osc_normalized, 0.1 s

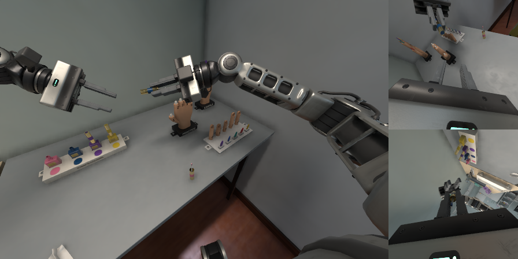R 491 -15 245, 19 95 -25, -73 -3 -68, 13. L 510 120 216, -4 -85 -52, -65 42 -63, 34. Base. Head -16 41. Camera 121 -23 399, 73 -21 -65, -27 -96 0

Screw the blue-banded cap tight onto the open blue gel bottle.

[-0.004, -0.004, 0.012, 0.021, -0.015, -0.002, 1.00, -0.017, -0.047, 0.027, -0.093, 0.276, 0.125, 0.38, 0.000, 0.000, 0.000, 0.000, 0.000]
